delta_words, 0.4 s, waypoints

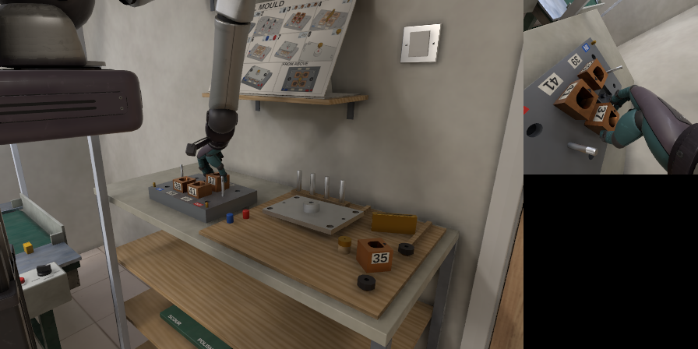R -139 302 972, 25 92 29, -72 -2 70, 44, tips 13 16 124, 24 75 125, 6 75 126, -10 43 56, -22 42 51. Base. Camera 380, 0 29 96, 100 1 0

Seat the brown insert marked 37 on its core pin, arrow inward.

R up 1 near 2 tipaway 0 close 15t506536489i498482496m499481493r501500500l500500500 B500500500
